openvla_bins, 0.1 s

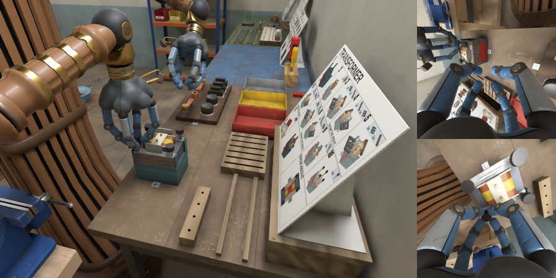R -201 -1 684, 0 82 58, 6 57 -82, 23, tips 0 -21 178, 21 -2 178, 3 22 178, -21 2 178. L -85 -196 863, -17 97 -15, -56 3 83, 35, tips 0 28 179, 27 0 179, 0 -28 179, -28 0 178. Base. Camera 542, 0 -82 -58

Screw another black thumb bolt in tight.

128 128 128 128 119 122 30 128 128 128 128 128 128 128 128 128 128 128 128 128 128 128 128 128 128 47 128 128 128 128 128 128 128 128 128 128 128 128 128 128 128
